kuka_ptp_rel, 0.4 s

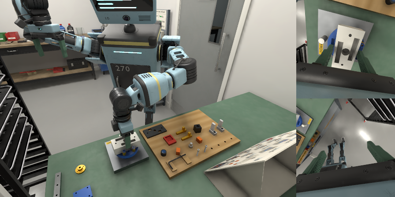R joints 138 47 -84 98 118 -115 58, 410 -257 409, 0 0 -100, 0 -100 0, 110. L joints 109 19 -101 74 -85 81 1, 560 104 96, 0 0 -100, 80 60 0, 64. Torso joints 480. Base. Camera 1008 296 603, -83 -16 -53, -19 98 0

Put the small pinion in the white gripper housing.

R: PTP_REL {A1 -0.19, A2 -0.05, A3 -0.11, A4 -0.07, A5 -0.10, A6 0.10, A7 -0.09}
L: PTP_REL {A1 3.65, A2 9.84, A3 -0.57, A4 9.05, A5 1.31, A6 1.34, A7 -1.16}
L: GRIP(23.9)
